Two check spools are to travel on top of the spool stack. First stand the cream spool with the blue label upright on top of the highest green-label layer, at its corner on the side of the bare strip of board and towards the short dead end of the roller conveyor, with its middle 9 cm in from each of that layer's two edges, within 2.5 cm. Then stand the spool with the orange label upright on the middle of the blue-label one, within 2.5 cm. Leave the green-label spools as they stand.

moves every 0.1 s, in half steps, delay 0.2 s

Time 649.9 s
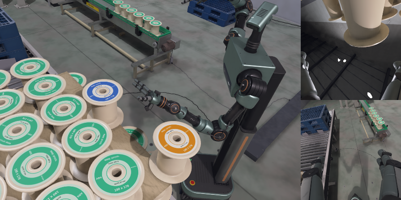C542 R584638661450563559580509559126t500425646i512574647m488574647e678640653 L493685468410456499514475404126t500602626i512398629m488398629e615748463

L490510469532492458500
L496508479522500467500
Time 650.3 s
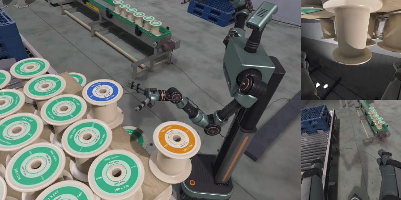C542 R584638662450563559580509559126t500425646i512574647m488574647e678640653 L489690461402493479521496402126t500602626i512398629m488398629e606745468

hold
hold
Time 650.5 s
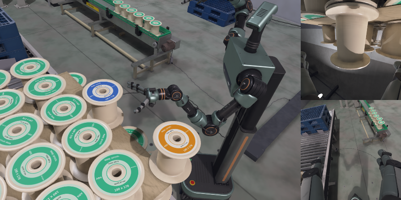C542 R584638661450563559580509559126t500425646i512574647m488574647e678640653 L488691459402503480520499402126t500602626i512398629m488398629e603743465

L504498498498500499500
hold
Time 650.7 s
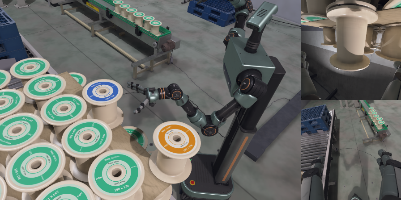C542 R584638661450563559580509559126t500425646i512574647m488574647e678640653 L488691459402507481519500402126t500602626i512398629m488398629e602742465

L498498496t500494505i500507504m500507504
L485498494t500488510i500513508m500513508
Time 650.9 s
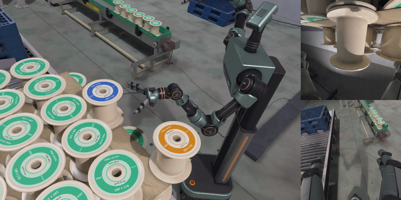C542 R584638661450563559580509559126t500425646i512574647m488574647e678640653 L488691459402507481519500402126t500602626i512398629m488398629e602742465

L468498491t500488510i500513508m500513508
L445498486t500489509i500511508m500511508
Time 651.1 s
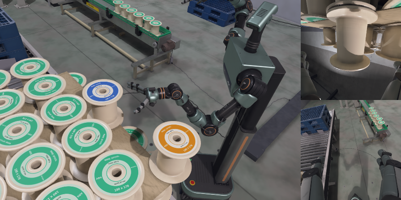C542 R584638661450563559580509559126t500425646i512574647m488574647e678640653 L488691459402507481519500402126t500601626i512399630m488399630e601742464

L426500484t500497502i500503502m500503502
L416500481t500501500i500502501m500502501
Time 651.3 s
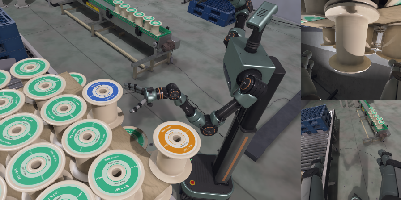C542 R584638661450563559580509559126t500425646i512574647m488574647e678640653 L484691458402507481519499402126t500593634i512408635m488408635e599741464

L421498481t500498501i500504502m500504502
L439498485t500488506i500511505m500511505
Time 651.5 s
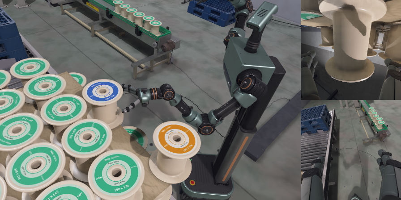C542 R584638661450563559580509559126t500425646i512574647m488574647e678640653 L476691457402507481519500402126t500588637i512413639m488413639e594737463

L458498489t500496503i500502502m500502502
L470496492t500493503i500505502m500505502
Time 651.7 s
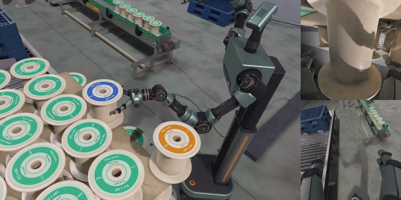C542 R584638661450563559580509559126t500425646i512574647m488574647e678640653 L466691455402507481519500402126t500589636i512413639m488413639e588733462

L481496493t500505498i500496499m500496499
L491498495t500503499
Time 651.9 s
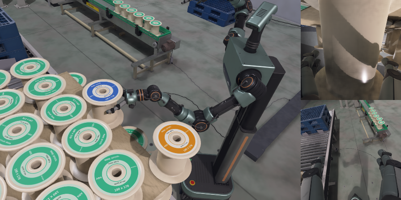C542 R584638661450563559580509559126t500425646i512574647m488574647e678640653 L460691454402507481519500402126t500582640i512419642m488419642e585730461

hold
hold
